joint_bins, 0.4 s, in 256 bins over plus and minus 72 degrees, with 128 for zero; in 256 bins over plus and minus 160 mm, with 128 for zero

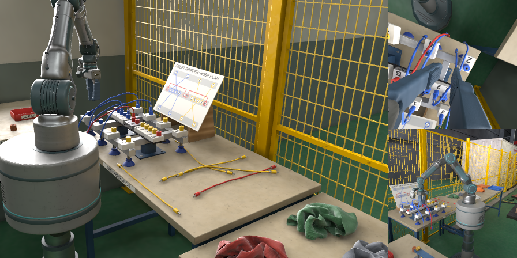R joints -64 32 101 -2 47 51, 275 500 1067, 2 0 -100, -25 97 -1, 24. Torso joints 296. Base. Camera -146 -1365 1599, 44 83 -34, 89 -46 4

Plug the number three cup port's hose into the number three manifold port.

125 127 130 126 126 138 67 128 128 128 128
